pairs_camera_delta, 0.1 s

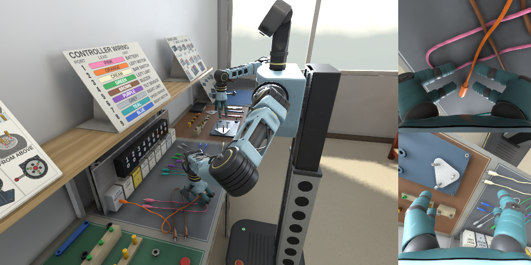R 135 -125 1346, 4 90 44, 12 43 -89, 112, tips 19 -66 131, 19 66 131, -19 66 131, -19 -66 131. L -5 291 917, 7 87 48, -88 -18 45, 27, tips 19 22 109, 19 -22 109, -19 -21 109, -19 21 109. Base. Camera 660, -4 -90 -44

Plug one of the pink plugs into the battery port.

R: position x=+0 y=+0 z=+0 rotation rx=+0.1 ry=+0.0 rz=+0.0 thumb thumb_x=+0 thumb_y=+0 thumb_z=+0 index index_x=+0 index_y=+0 index_z=+0 middle middle_x=+0 middle_y=+0 middle_z=+0 ring ring_x=+0 ring_y=+0 ring_z=+0 | L: position x=+0 y=-9 z=-4 rotation rx=-0.5 ry=+0.0 rz=+0.1 thumb thumb_x=+0 thumb_y=+1 thumb_z=+0 index index_x=+0 index_y=-1 index_z=+0 ring ring_x=+0 ring_y=+1 ring_z=+0 | base forward=+0 left=+0 turn_left=+0.0
